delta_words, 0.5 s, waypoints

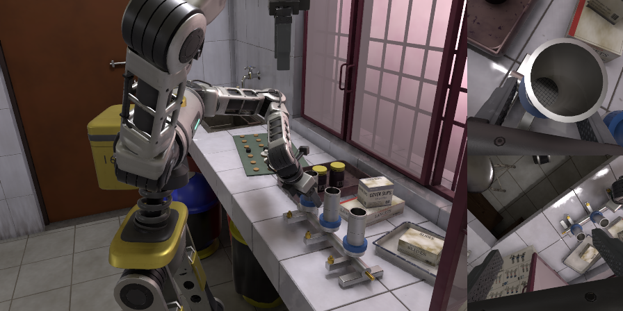R 82 110 689, 0 100 0, 6 0 100, 110. L 208 589 1009, 46 83 33, 58 0 -81, 67. Base. Camera 1506, -1 40 92, 100 4 0

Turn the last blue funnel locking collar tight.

R right 0 L left 1 away 2 cw 18 close 15 B500500500
